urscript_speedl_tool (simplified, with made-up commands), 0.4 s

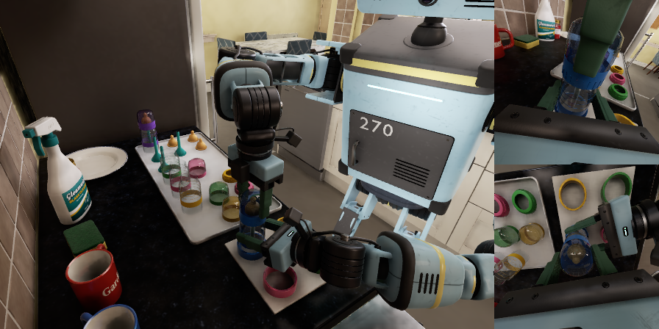R 17 377 468, 0 100 0, 63 0 -78, 56. L 15 450 468, -74 26 63, 65 -1 76, 55. Base. Camera 516, 0 52 86, 100 -1 0

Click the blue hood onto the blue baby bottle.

right: speedl(in_tool([0.000, 0.000, 0.000, 0.00, 0.00, 0.00]), a=5)
right: rq_move(92)
left: speedl(in_tool([0.000, 0.000, 0.000, 0.00, 0.00, 0.00]), a=5)
left: rq_move(139)
set_base([0.000, 0.000, 0.000])
